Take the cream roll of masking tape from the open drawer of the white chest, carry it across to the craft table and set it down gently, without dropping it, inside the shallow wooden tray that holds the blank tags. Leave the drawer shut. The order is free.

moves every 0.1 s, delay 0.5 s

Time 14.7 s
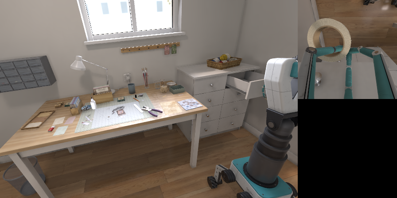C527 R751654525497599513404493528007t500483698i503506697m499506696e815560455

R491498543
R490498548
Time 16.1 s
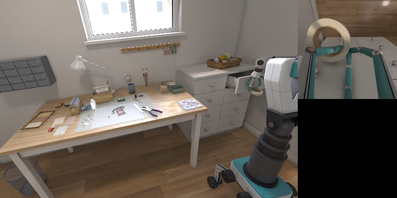C527 R740654570497599514404493528007t500482698i504505697m499505696e795568489

R492498537
R494498532
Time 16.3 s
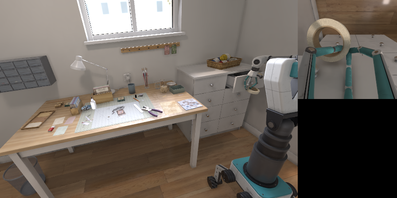C527 R739654576496599514404493528007t500482698i504505697m499505696e790569495

R495498526
R496498520
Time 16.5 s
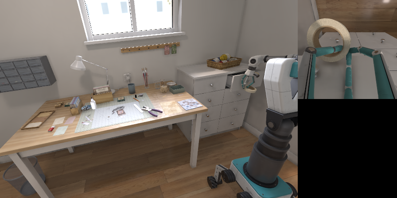C527 R737654584496599514404493527007t500482698i504505697m499505696e784569500

R496497515
R497497508
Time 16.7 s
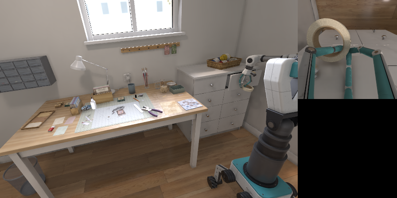C527 R735654592497599514404493528007t500483698i504505697m499505696e779570504

hold
hold
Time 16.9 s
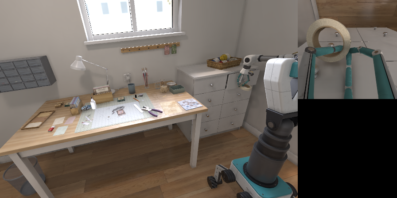C527 R734654597497599514404493528007t500483697i504505697m499505696e774570507

hold
hold
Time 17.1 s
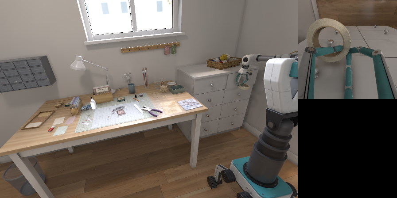C527 R733654600497599514404493528007t500483697i504505697m499505696e771570509

R500488480499496499500
R500479460499491499500
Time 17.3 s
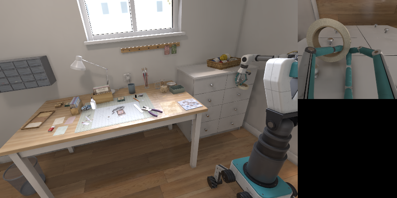C527 R733654601497599514404493528007t500482697i504505697m499505696e771570509

R499469443499486498500
R497463439500483498500e542482468
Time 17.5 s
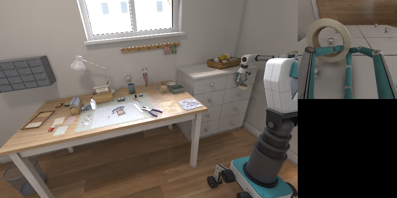C527 R733654601497599514404493528007t500482697i504505697m499505696e771570509

R491458444500481497500
R485453449500480497500
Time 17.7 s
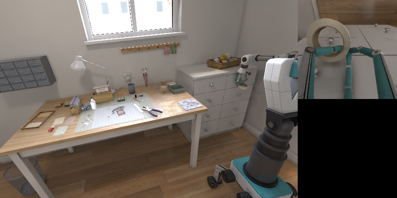C527 R733654601497599514404493528007t500482697i504505697m499505696e772570508

R481450452499479497500
R480449454499478497500
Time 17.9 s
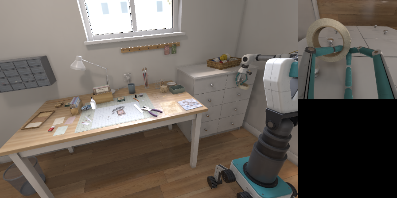C527 R733649591497599514402494520007t500482697i504505697m499505696e780568503

R480448455499478497500
R480448456500478496500
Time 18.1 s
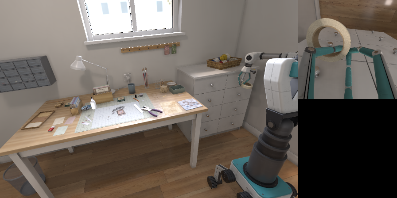C527 R733643582497599515401495510007t500482697i504505697m499505696e787564498

R480448456500478496500
R481451458500479497500
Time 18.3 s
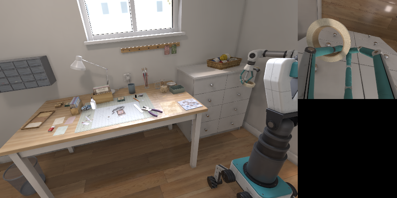C527 R731637576497599515400497501007t500482697i504505697m499505696e790561495

R487465470499485498500
R492481483
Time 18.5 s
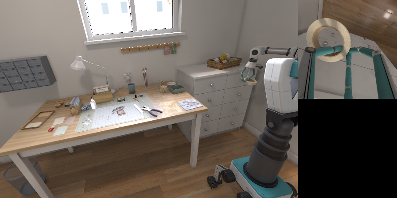C527 R727626566497599514401499485007t500482697i504505697m499505696e793558493

hold
hold
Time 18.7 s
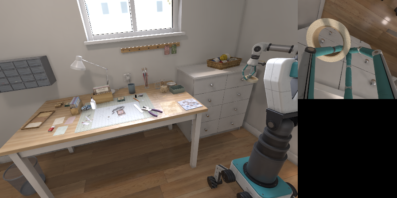C527 R725620561497599514403501476007t500482697i504505697m499505696e794556492

hold
hold
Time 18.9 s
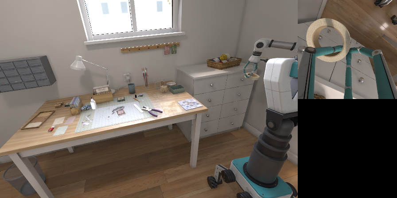C527 R722612554497599515407502464007t500483697i504505697m499505696e795553491

Rt501547477i475467479m511467487 B500503500
B499509500
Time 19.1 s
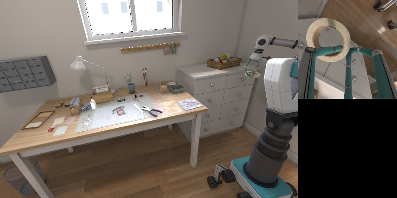C527 R721609551497599514408503461007t500483697i504505697m499505696e795553491

B499516500
B499522501
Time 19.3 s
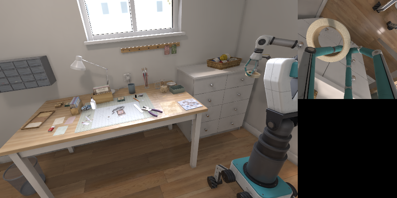C527 R721609551497599513408502460007t500483697i504505697m499505696e794553491

B498529501
B497535501
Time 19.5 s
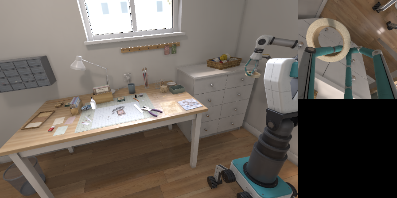C527 R721609551497599513408502460006t500483697i504505697m499505696e794553491

B497540501
B497545501
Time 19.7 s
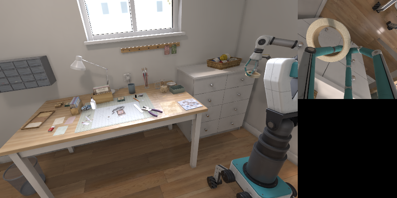C527 R720610551497599513408502461006t500482697i503505697m499505696e791553490

B496550501
B496555501
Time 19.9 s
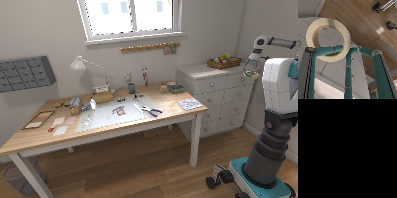C527 R713609550497599513408502460006t500482697i503505697m499505696e785553490

B496559502
B495563502
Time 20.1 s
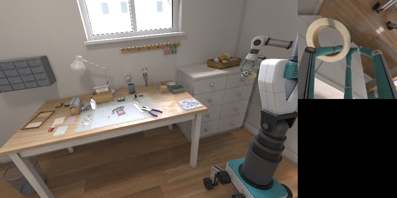C527 R705609548497599513408502460006t500482697i503505697m499505696e777553488

B495567502
R499498498501500500500 B495571502
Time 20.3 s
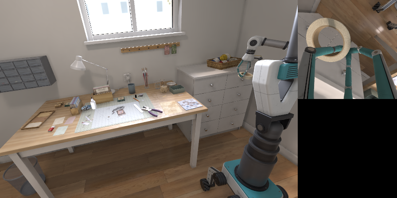C527 R697609546497599513408502460006t500482697i503505697m499505696e767553486

B495573502
B494575502
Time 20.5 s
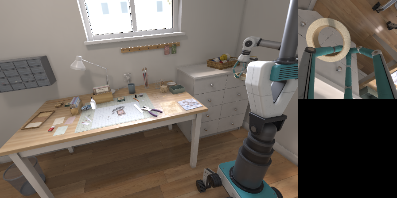C527 R686609543497599513408502460006t500482697i503505697m499505696e755553484

B494576502
B494577502
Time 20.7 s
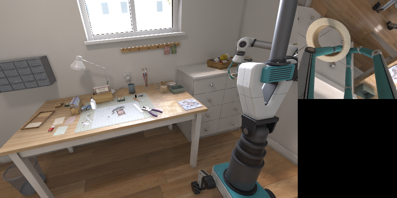C527 R669609540497599513409502460006t500482697i503505697m499505696e742553481

B494577502
B494578502
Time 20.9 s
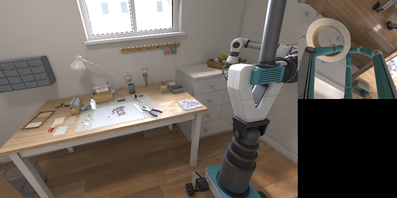C527 R654609536497599513409502459006t500482697i503505697m499505696e727553477

B494577502
B495576501
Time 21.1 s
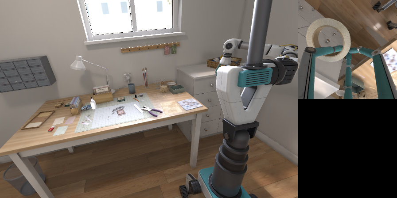C527 R642609533497599514409502459006t500482697i503505697m499505696e712553473

B495573501
B495571502
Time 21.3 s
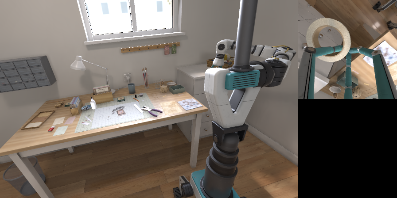C527 R626609530496599514409502459006t500482697i503505697m499505696e696553470

B494568502
B495565502
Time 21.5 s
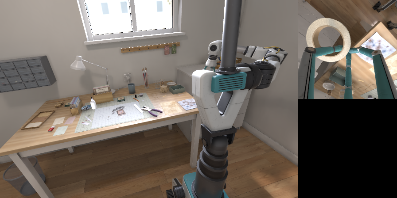C527 R610609526496599514409502459006t500482697i503505697m499505696e681553466

B495562502
B496557502
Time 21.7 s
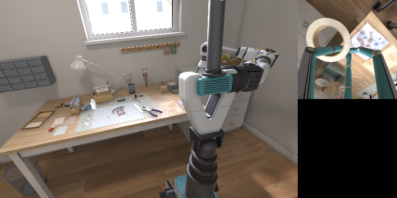C527 R595609522496599514409502458006t500482697i503505697m499505696e666553462

B496553501
B497547501
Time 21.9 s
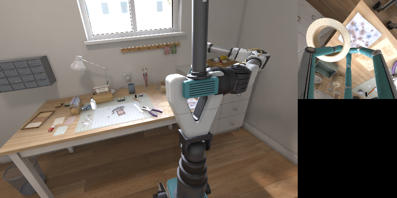C527 R577609518496599514409502458006t500482697i503505697m499505696e652553459

B497542501
B497536501
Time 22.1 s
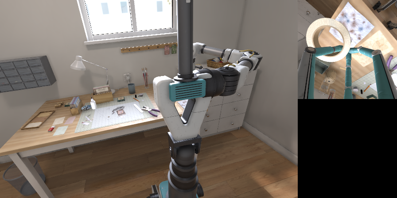C527 R564609514496599514409502458006t500482697i503505697m499505696e639553456

B498531501
B498524500
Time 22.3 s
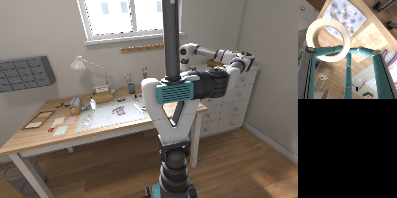C527 R552609512496599514409503458006t500482697i503505697m499505696e628553453

B499518500
B499511500
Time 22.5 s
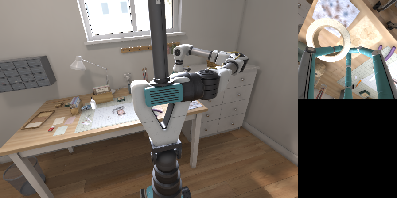C527 R544609509496599514409503458006t500482697i503505697m499505696e619553451

B500506501
B500504500
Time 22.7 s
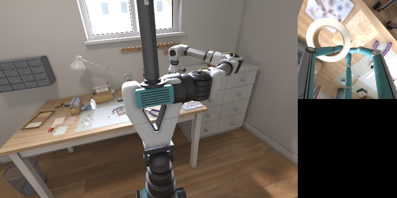C527 R539609508496599514410503458006t500482697i503505697m499505696e613553449

B500507500
B499514500
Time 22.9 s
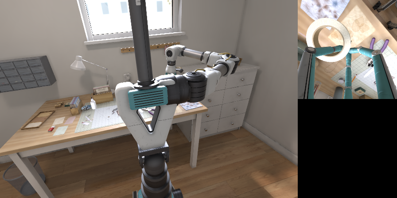C527 R534609507496599514410503458006t500482697i503505697m499505696e609553448

B499522501
B499529501
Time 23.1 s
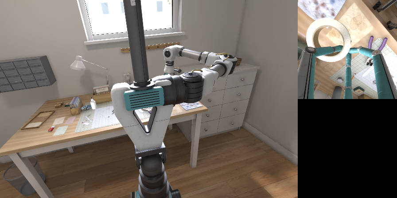C527 R532609506496599514410502457006t500482697i503505697m499505696e608553448

B499535501
B498540501
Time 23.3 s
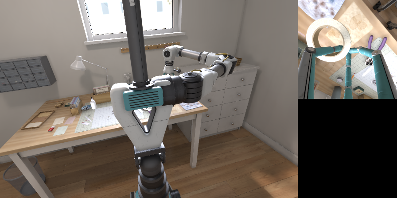C527 R532610506496599513409502458006t500482697i503505697m499505696e607553447

B498545501
B498550502
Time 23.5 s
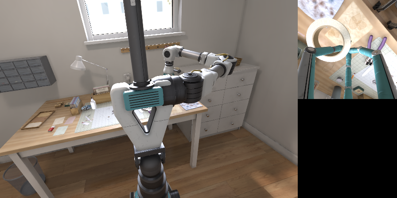C527 R528610505496599513410502457006t500482697i503505697m499505696e602553447

B498555502
B498560502
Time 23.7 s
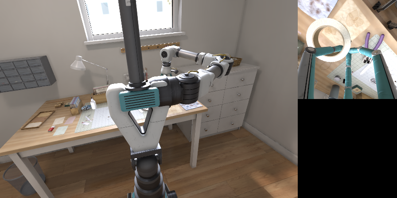C527 R520609504496599514410502457006t500482697i503505697m499505696e595553446

B498564502
B497567502
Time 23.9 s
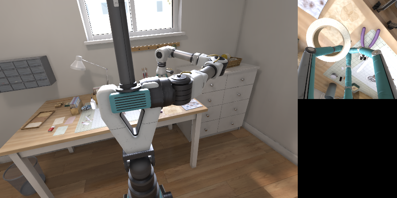C527 R513609502496599514410502457006t500482697i503505697m499505696e586553444

B497570502
B497573502
